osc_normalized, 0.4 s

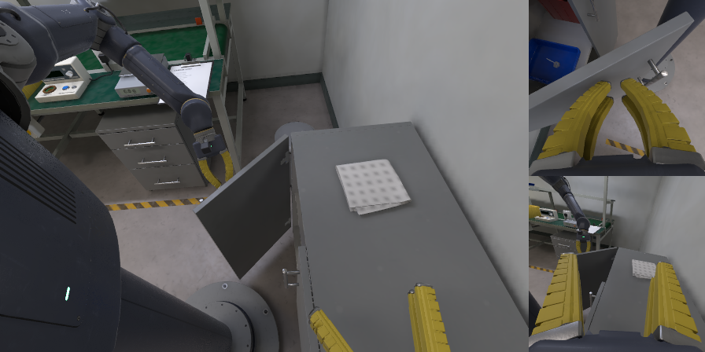R 397 -177 1029, 22 97 -9, 98 -22 3, 110. L 287 302 758, -2 -64 -76, -100 3 0, 14. Camera 280 -199 1406, 17 58 -80, 91 -40 -10

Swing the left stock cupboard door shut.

[0.000, 0.000, 0.000, 0.000, 0.000, 0.000, -1.00, 0.141, -0.358, -0.003, 0.000, 0.000, 0.000, 0.76]
